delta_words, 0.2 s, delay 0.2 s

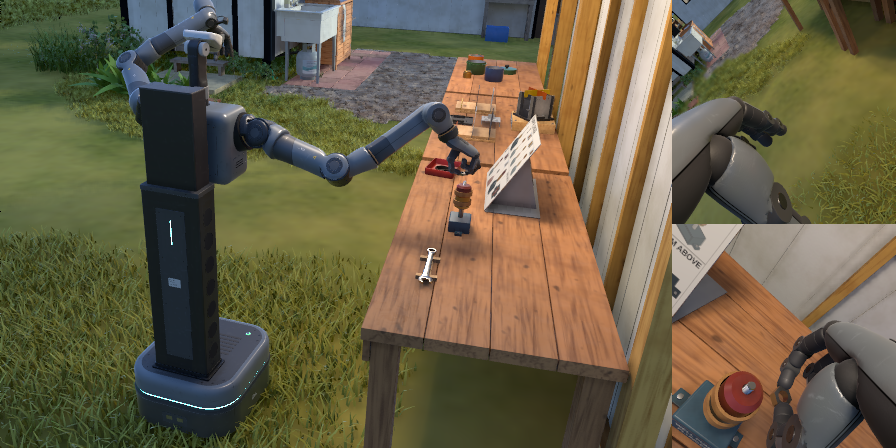R 429 676 1927, 0 100 -2, 99 0 -14, 5, tips 17 30 108, 25 59 109, 6 45 65, -13 42 58. L -445 466 2688, 0 100 0, -31 0 -95, 96, tips 17 13 122, 29 -106 123, 6 -107 125, -18 -107 121. Base. Camera 1719, 2 41 91, 100 -4 0

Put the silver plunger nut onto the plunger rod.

R right 2 down 2 away 2 tipaway 0 close 5t501503499i500496498m500500500r500500500 L right 0 B500500500
